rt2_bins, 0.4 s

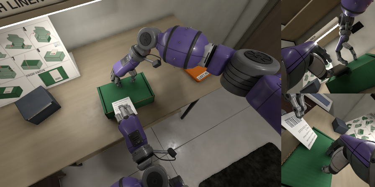R 548 -2 985, 0 1 -100, 9 100 1, 37, tips 15 21 124, 21 72 126, 4 73 125, -13 73 121. L 399 48 1026, 81 9 -57, -57 -7 -82, 24, tips 15 -26 124, 24 -65 125, 7 -65 125, -10 -40 66. Base. Camera 213 61 1500, 44 -17 -88, -39 -92 -1

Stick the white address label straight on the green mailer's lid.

0 101 128 137 128 128 130 157 128 131 128 128 128 128 128 128 128 128 128 128 118 164 138 128 128 128 119 128 135 128 128 121 128 128 121 128 128 128 128 128 128 128
